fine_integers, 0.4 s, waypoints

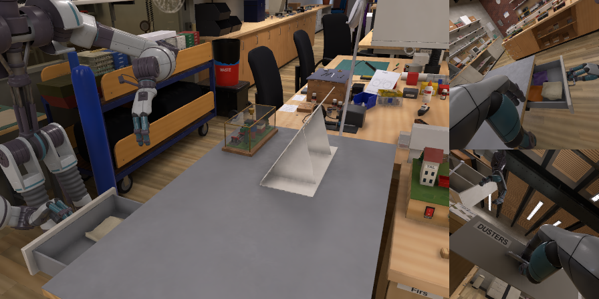R 357 -212 767, 95 -1 -33, 33 0 95, 0, tips 21 49 152, 30 61 152, 6 60 151. L 484 77 1007, 0 0 -100, -51 86 0, 80, tips 21 -8 153, 30 -108 155, 6 -108 154. Base. Camera 1279 -838 1506, -41 80 -44, 90 44 -3
35742,-21192,76703,14569,14384,10240,0,2099,4888,15162,2954,6104,15158,647,6019,15072,48405,7659,100733,-8345,30274,59,8000,2085,-766,15319,3012,-10800,15478,582,-10812,15434,0,0,0

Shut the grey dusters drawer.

40538,-21257,76848,14451,14263,10344,0,2254,5738,14915,2952,6107,15128,612,6246,15254,48472,7697,100564,-8354,30303,64,7986,2090,-746,15317,3002,-10744,15475,589,-10756,15439,4,2,-1
